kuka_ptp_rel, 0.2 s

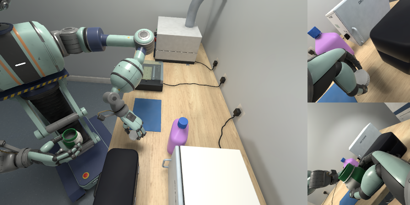R joints 17 40 -39 126 -116 26 -111, 426 11 182, -17 98 -9, 98 17 -6, 53, tips 16 12 125, 23 80 125, 6 80 125, -10 43 56. L joints 98 51 -118 124 44 -78 110, 508 235 78, 0 -1 -100, -91 -42 0, 44, tips 16 -17 124, 24 -74 125, 5 -77 125, -10 -42 57. Torso joints 325. Camera 804 54 697, -47 48 -74, 67 74 5

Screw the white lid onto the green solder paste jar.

R: PTP_REL {A1 0.00, A2 0.12, A3 -0.67, A4 -0.60, A5 1.44, A6 -1.85, A7 -2.08}
R: GRIP(38.4)
L: PTP_REL {A1 1.87, A2 -3.15, A3 3.24, A4 3.70, A5 6.47, A6 -9.91, A7 8.82}
L: GRIP(28.0)
L: SET_thumb({thumb_x 1.2, thumb_y -7.3, thumb_z -4.0})
L: SET_index({index_x 0.1, index_y 4.0, index_z -1.5})
L: SET_middle({middle_x 0.4, middle_y 3.9, middle_z -1.4})
SET_torso({t1 1.1})
